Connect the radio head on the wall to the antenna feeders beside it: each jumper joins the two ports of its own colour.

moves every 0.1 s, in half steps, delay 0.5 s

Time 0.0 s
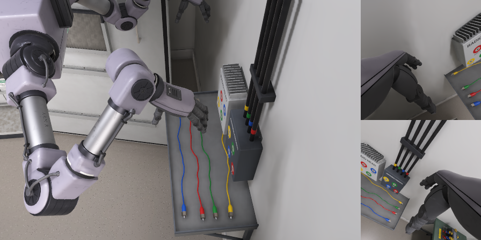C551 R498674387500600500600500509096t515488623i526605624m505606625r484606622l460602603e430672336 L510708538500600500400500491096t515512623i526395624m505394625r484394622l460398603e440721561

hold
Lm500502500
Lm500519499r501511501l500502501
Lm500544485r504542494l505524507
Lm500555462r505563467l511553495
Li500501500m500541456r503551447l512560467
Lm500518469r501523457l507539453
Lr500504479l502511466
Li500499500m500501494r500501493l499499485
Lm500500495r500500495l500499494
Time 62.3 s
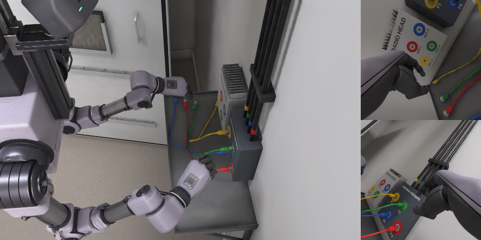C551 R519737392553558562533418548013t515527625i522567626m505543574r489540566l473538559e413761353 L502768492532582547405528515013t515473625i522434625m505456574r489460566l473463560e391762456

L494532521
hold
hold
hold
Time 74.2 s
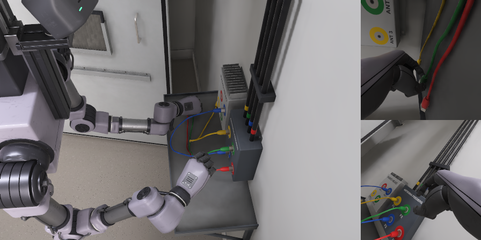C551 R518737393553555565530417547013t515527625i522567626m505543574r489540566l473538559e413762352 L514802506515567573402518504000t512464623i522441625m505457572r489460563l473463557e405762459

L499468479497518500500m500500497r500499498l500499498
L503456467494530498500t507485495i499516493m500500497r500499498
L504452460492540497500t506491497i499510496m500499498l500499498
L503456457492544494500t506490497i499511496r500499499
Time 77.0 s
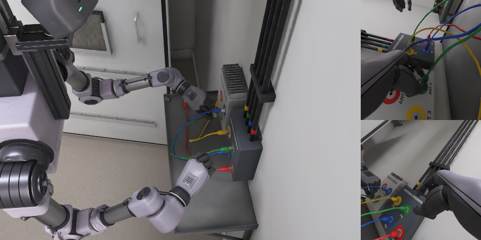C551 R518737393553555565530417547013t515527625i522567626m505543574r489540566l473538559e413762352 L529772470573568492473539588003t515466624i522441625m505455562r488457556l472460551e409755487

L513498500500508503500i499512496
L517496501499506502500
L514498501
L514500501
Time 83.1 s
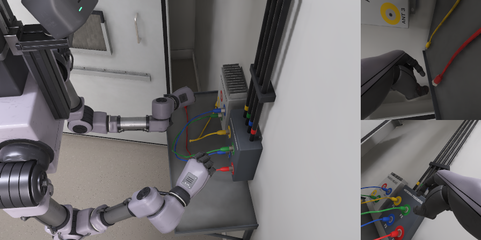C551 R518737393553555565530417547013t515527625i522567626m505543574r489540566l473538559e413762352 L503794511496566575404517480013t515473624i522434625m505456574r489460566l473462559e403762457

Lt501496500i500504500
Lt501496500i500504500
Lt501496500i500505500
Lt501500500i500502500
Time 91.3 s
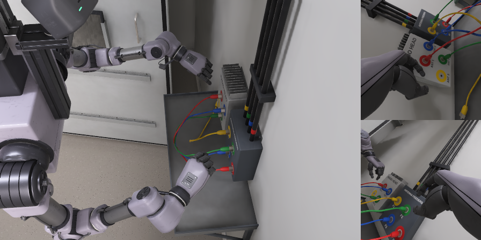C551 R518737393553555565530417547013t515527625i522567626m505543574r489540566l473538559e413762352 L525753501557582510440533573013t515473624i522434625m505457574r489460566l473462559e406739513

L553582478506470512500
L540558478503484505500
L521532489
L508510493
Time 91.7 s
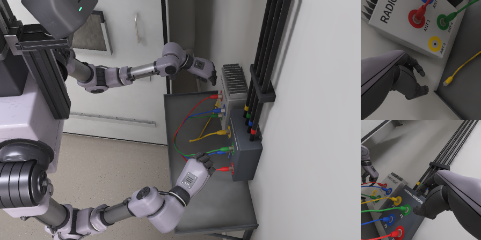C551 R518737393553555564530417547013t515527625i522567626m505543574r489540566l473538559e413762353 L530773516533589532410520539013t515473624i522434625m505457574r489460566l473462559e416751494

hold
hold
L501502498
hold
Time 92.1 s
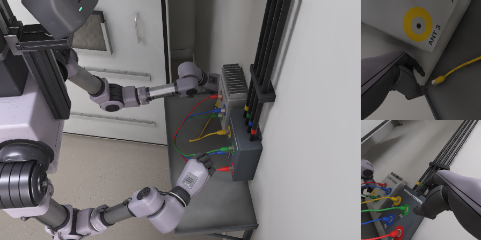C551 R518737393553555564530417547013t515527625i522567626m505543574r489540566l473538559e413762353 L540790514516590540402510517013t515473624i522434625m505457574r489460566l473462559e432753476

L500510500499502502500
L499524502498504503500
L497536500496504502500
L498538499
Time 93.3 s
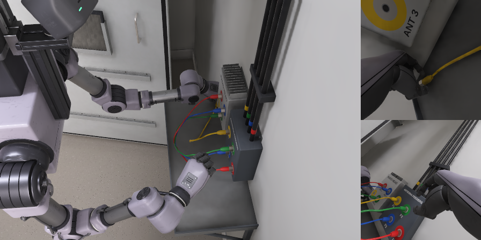C551 R518737393553555564530417547013t515527625i522567626m505543574r489540566l473538559e413762352 L541801513516591538402509518013t515473624i522434625m505457574r489460566l473462559e434752475

L494506513530500488500t503478492i498521491m500500497
L494506511530500488500t503481493i499517493m500500497r500500497
L495506509530500488500t504484495i499514495m500500497r500500497l500500498
L496504512528500487500t504487496i499512496m500500497l500500498
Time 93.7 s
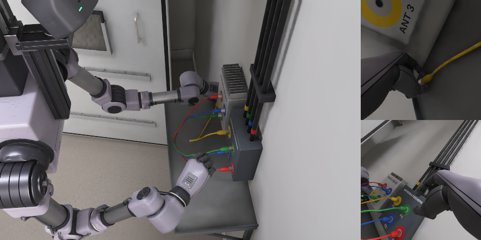C551 R518737393553555565530417547013t515527625i522567626m505543574r489540566l473538559e413762352 L541801514517590540402510519008t514469624i522437625m505457574r489460566l473462559e434753474

L496502505520502490500t502494498i499506498m500500499r500500499l500500499
L499498502511502496500t500501500i500501500m500500502r500500502l500500501
L500492500i500500499
L500490500t500501500
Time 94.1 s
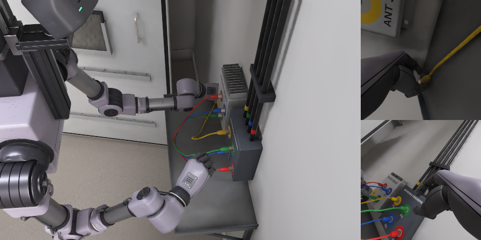C551 R518737393553555565530417547013t515527625i522567626m505543574r489540566l473538559e413762352 L540802518524578558403514521001t513465623i522441624m505456570r489460563l473462556e430755472

L500490500i500499500
Lt500501500i500499500
Lt500502500i500498500
Lt501504500i500497500m500500502r500500502l500500502
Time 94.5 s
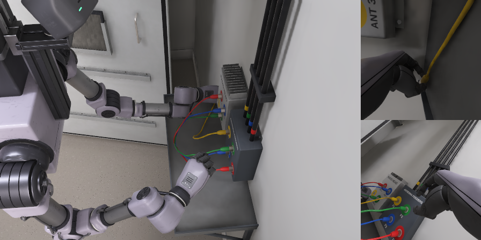C551 R518737393553555565530417547013t515527625i522567626m505543574r489540566l473538559e413762352 L540801520529567568404516524003t513466623i522440625m505457569r489460561l473462555e428756471

Lt502505501i500497501m500500503l500500503
Li500497501m500500503r500500502
Lm500500502
Lr500500501
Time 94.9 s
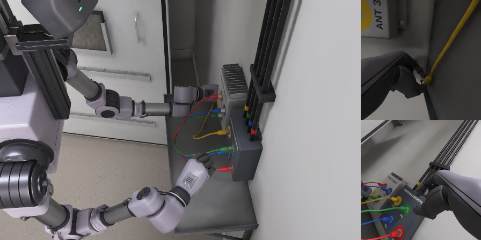C551 R518737393553555565530417547013t515527625i522567626m505543574r489540566l473538559e413762352 L540800520529567569404517524005t513467623i522439625m505456570r489460563l473462556e428756471

L500502500500498500500t500501500i500499500
L498508499500490500500
L500514497500482500500t501498500i500501500
L500514497500486500500t501495500i500504500
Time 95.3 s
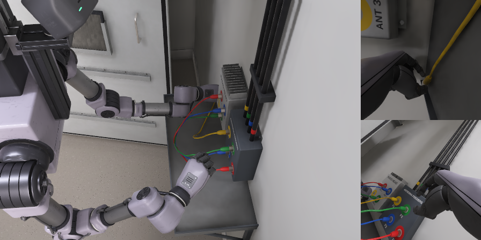C551 R518737393553555565530417547013t515527625i522567626m505543574r489540566l473538559e413762352 L540800520529567569404516524011t514472624i522435625m505457573r489460565l473462559e428756471

L501508498
Lt501495500i500504500
Lt501495500i499504500
Li500505500
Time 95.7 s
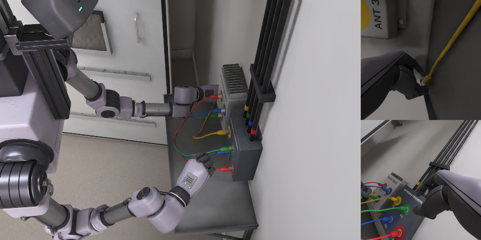C551 R518737393553555565530417547013t515527625i522567626m505543574r489540566l473538559e413762352 L540800520527567569404516521013t514473624i522434625m505457574r489460566l473462559e428756471

Lt501495500i500505500
Lt501492497i499508497
Lt502484494i499517493m500500497r500500497l500500498
Lt503477490i498524488
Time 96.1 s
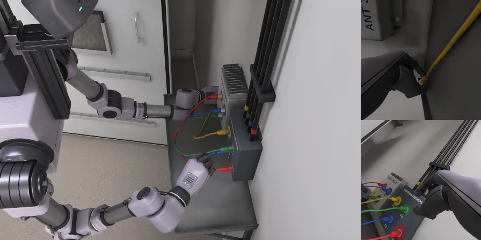C551 R518737393553555565530417547013t515527625i522567626m505543574r489540566l473538559e413762352 L540802520523567571403517515007t514469624i522437625m505457574r489460566l473462559e430755470

Lt503479491m500500497r500500497l500500497
Lt504479492i498524489m500500497r500500497
Lt506480492m500500497l500500498
Lm500500497r500500497l500500498
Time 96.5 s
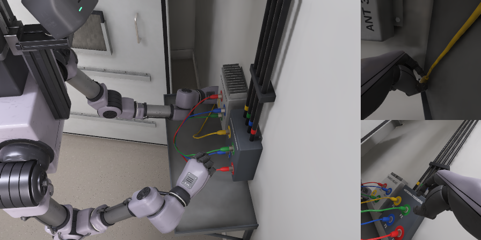C551 R518737393553555565530417547013t515527625i522567626m505543574r489540566l473538559e413762352 L540802520523567571403517515003t514466625i522439626m505457574r489460566l473462559e430755470

hold
L494504501t507479492m500500497r500499497l500499498
L488494503499504502500
L477482507499508502500
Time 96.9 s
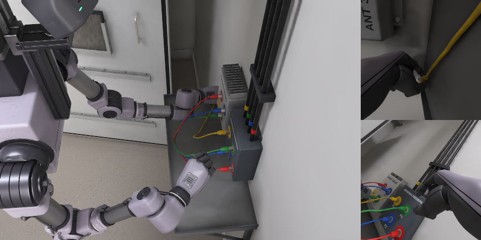C551 R518737393553555565530417547013t515527625i522567626m505543574r489540566l473538559e413762352 L540802520523567571403517515000t512463623i522440625m505457571r489460562l473462556e430755470

L468468515497516500500t506482493i498520491m500499497r500499498l500499498
L462462519497524500500t506489497i499514495
L459458506497532500500t505492498i499511496r500499499l500499498
L459456488498538503500m500499499r500499499l500499499
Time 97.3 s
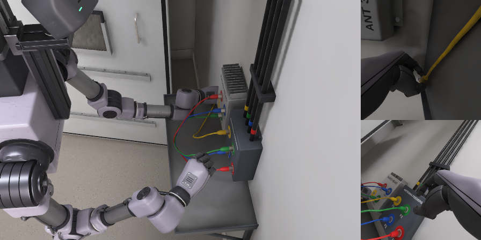C551 R518737393553555565530417547013t515527625i522567626m505543574r489540566l473538559e413762352 L540802520523567571403517515000t512464623i522440625m505456567r489460559l473462554e430755470

L463456466495546503500t503488496i499513495
L468458450493552502500t503485495i499516494
L474462439490556500500t503482494i499518493
L478464434486558499500t503480493i498520492
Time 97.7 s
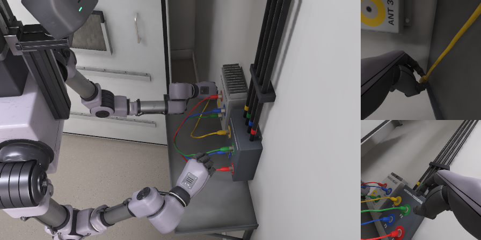C551 R518737393553555565530417547013t515527625i522567626m505543574r489540566l473538559e413762352 L534796522530568567405517526001t513464623i522440625m505456563r488458556l472461552e420757474

L484466434481556498500t504478491i498522490
L486464433478554498500t504477491i498523489
L489458427476552499500t505478491
L496458431476548499500
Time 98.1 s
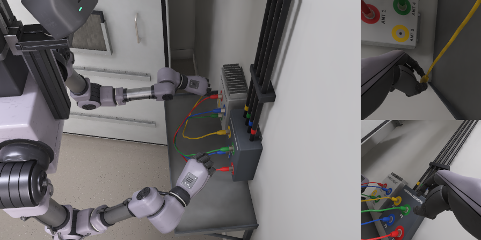C551 R518737393552555565530417547013t515527625i522567626m505543574r489540566l473538559e413762352 L527787516548570552417517554003t515465624i522440625m505455562r488457555l472460551e406757484

L517464452481538498500
L535474479488524499500
L528486494494512501500
Lt506481493i498520491
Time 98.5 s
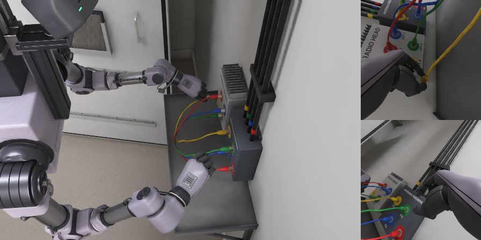C551 R518737393553555565530417547013t515527625i522567626m505543574r489540566l473538559e413762352 L523781502564573525442524578002t514464624i522440625m505455562r488457555l472460551e400750499

Lt506489497i499513495
Lt505491497i499511496
hold
hold
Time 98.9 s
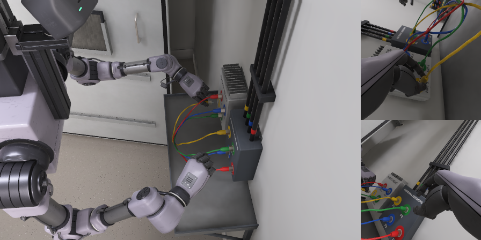C551 R518737393553555564530417547013t515527625i522567626m505543574r489540566l473538559e413762352 L526772488568573494469537588002t513464624i522441625m505455562r488457555l472460551e407746504

L508500503499502502500t503488497
L513500506499504502500t503487496i499512495
L516498505499504502500t502487496
L514500501
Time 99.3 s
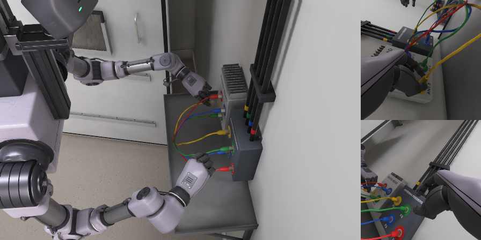C551 R518737393553555565530417547013t515527625i522567626m505543574r489540566l473538559e413762352 L527772488568573492471537588003t515466624i522440625m505455562r488457555l472460551e409746504

L514500501
L514498501
L516496502t503486495i499513495
L519494502t503483494i499516494
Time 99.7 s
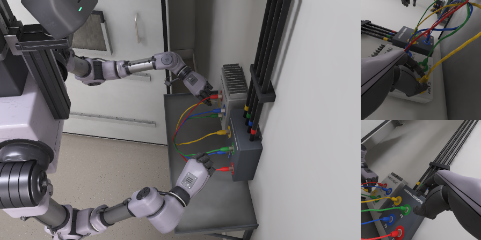C551 R518737393553555564530417547013t515527625i522567626m505543574r489540566l473538559e413762352 L528772488567574490472537588003t515466624i522440625m505455562r488457555l472460551e411745504

L522494502t503480493i499518493
L523492503t502477491i498521491
L528492504t502475490i498523490
L529492505t503472488i498525488
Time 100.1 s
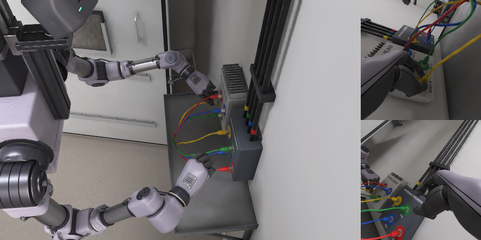C551 R518737393553555564530417547013t515527625i522567626m505543574r489540566l473538559e413762352 L531772489566574489472538588003t515466624i522441625m505455562r488457555l472460551e415746503

hold
hold
hold
L508496503t503474489i498524489
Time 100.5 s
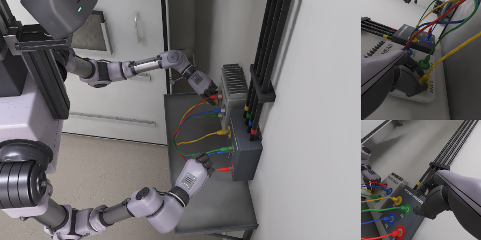C551 R517737393552556564531417547013t515527625i522567626m505543574r489540566l473538559e413762352 L532771488566575489472538588003t516466624i521441625m505455562r488457555l472460551e418746502

L496500499500498497500
L496500499t503475490i498523489
L497500500500500500500
hold
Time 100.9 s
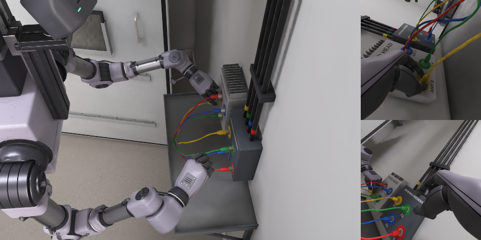C551 R517737393552556564531417547013t515527625i522567626m505543574r489540566l473538559e413762352 L533772488565575489472538588002t515466624i521442625m505455562r488457555l472460551e419746501

hold
L500500500t502488496i499512495
Lt500501500i500501500
Li500499500
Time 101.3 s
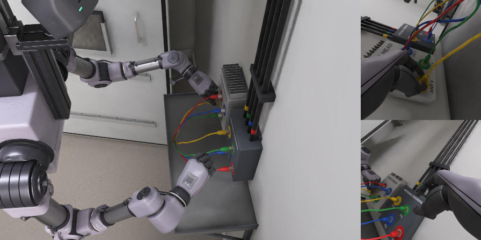C551 R518737393553555565530417547013t515527625i522567626m505543574r489540566l473538559e413762352 L533772488566574489472538588002t514465624i521442625m505455562r488457555l472460551e417746502

hold
L502500501t500500499i500499500
Lt500501500
L500500500t500505500i500496500m500500501r500500501
L492494504t500504500l500500501
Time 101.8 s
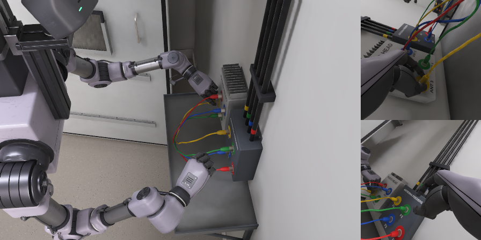C551 R518737393553555565530417547013t515527625i522567626m505543574r489540566l473538559e413762352 L533772488566574489472538588005t513467624i522440625m505455562r488457555l472460551e417746502

L476478514499500502500t501506500i501493500m500501505r500502504l500502504
L458458531500506510500t502508500i501492500m500502507r500501505l501503505
L444442545505518522500t502509500i501491500m500502508r500501505l501502506
L436434539511528529500i501495500m500500506r500501506l500501505
L429438510518534529500m500500504
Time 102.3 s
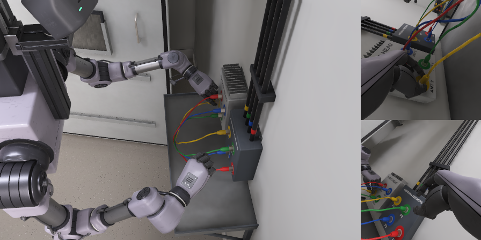C551 R518737393553555565530417547013t515527625i522567626m505543574r489540566l473538559e413762352 L533772488566574489472538588007t513469624i522438626m505455562r488457555l472460551e417746502

L431450491517532524500r500501504
L446458498511520511500
L465468508m500500501
L483482509
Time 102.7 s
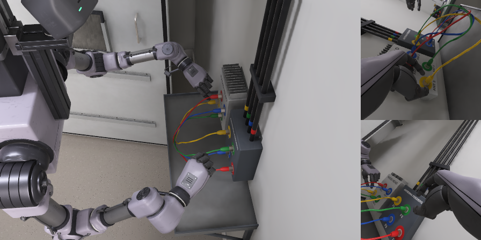C551 R518737393552555565530417547013t515527625i522567626m505543574r489540566l473538559e413762352 L526766492562578487473536589018t514476624i522430625m505456568r488459560l473462555e412738512

L496496502500502500500
hold
hold
L500500500
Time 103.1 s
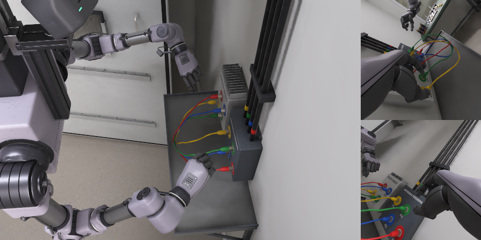C551 R518737393553555565530417547013t515527625i522567626m505543574r489540566l473538559e413762352 L511753495544589486488521597024t515481624i523427625m505457573r489460566l473463559e410726523

hold
hold
hold
hold
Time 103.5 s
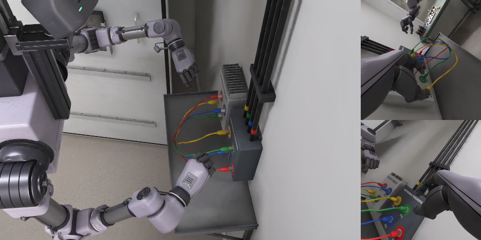C551 R518737393553555565530417547013t515527625i522567626m505543574r489540566l473538559e413762352 L508751496544589486489521597024t515481624i523427625m505457574r489460566l473463559e408722526

hold
hold
hold
hold
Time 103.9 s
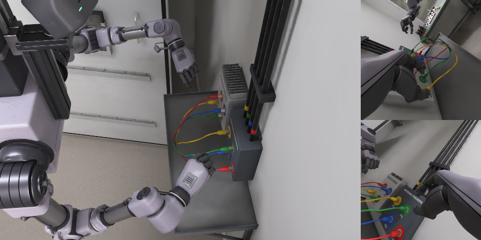C551 R518737393553555565530417547013t515527625i522567626m505543574r489540566l473538559e413762352 L508751496544589486489521597024t515481624i523427625m505457574r489460566l473463559e408723526

hold
hold
hold
hold
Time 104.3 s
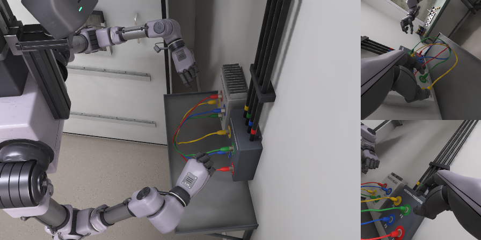C551 R518737393553555565530417547013t515527625i522567626m505543574r489540566l473538559e413762352 L508751496544589486489521597024t515481624i523427625m505457574r489460566l473463559e408723526

done
